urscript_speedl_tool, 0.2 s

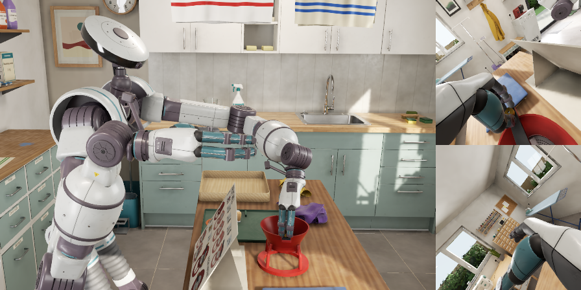R 26 218 880, 87 6 50, 50 -3 -87, 119, tips 21 -14 152, 30 130 154, 6 130 155. L 231 631 1287, 0 100 0, 18 0 98, 17, tips 23 -38 154, 34 -75 155, 9 -77 154. Base. Camera 1612, 0 26 97, 100 -1 0

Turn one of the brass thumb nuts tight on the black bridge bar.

speedl(in_tool([0.000, 0.000, 0.000, 0.00, 0.00, 0.00]), a=5) # right
rq_move(0) # right
set_thumb([0.000, 0.000, 0.000]) # right
set_index([0.000, 0.000, 0.000]) # right
set_middle([0.000, 0.000, 0.000]) # right
speedl(in_tool([0.000, 0.000, 0.000, -0.02, 0.02, -0.04]), a=5) # left
rq_move(251) # left
set_thumb([-0.002, 0.028, 0.006]) # left
set_index([0.000, -0.017, 0.004]) # left
set_middle([0.000, -0.014, 0.002]) # left
set_base([0.000, 0.000, 0.00])
